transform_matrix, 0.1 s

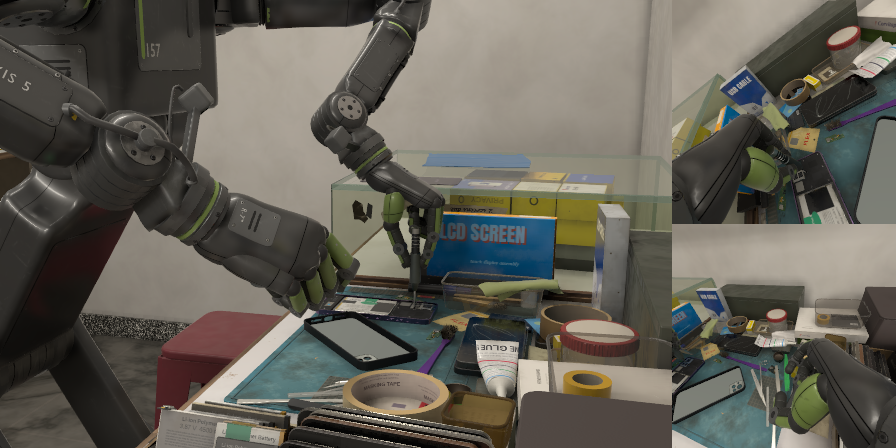R 370 -243 135, 0 65 -76, 100 0 0, 16, tips 17 25 107, 17 69 108, 6 44 74, -10 40 66, -21 39 59. L 411 93 84, 6 -7 -100, -99 -9 -6, 1, tips 17 -34 124, 16 -56 126, 6 -45 62, -10 -44 55, -20 -38 54. Base. Camera 609 -901 349, -29 93 -21, 95 30 -1
right matrix: 0.000 1.000 0.003 0.370 0.764 -0.002 0.645 -0.243 0.645 0.002 -0.764 0.135; gripper: 0.016; thumb: 0.017 0.025 0.107; index: 0.017 0.069 0.108; middle: 0.006 0.044 0.074; ring: -0.010 0.040 0.066; little: -0.021 0.039 0.059
left matrix: 0.085 -0.994 0.062 0.411 -0.993 -0.090 -0.074 0.093 0.079 -0.055 -0.995 0.084; gripper: 0.001; thumb: 0.017 -0.034 0.124; index: 0.016 -0.056 0.126; middle: 0.006 -0.045 0.062; ring: -0.010 -0.044 0.055; little: -0.020 -0.038 0.054
base: 0.000 0.000 0.000

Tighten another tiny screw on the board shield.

right matrix: 0.000 1.000 0.003 0.370 0.764 -0.002 0.645 -0.243 0.645 0.003 -0.764 0.135; middle: 0.006 0.044 0.073; little: -0.021 0.040 0.059
left matrix: 0.086 -0.995 0.059 0.411 -0.993 -0.090 -0.072 0.093 0.077 -0.053 -0.996 0.083; gripper: 0.000; thumb: 0.018 -0.052 0.118; index: 0.020 -0.036 0.118; little: -0.020 -0.038 0.055
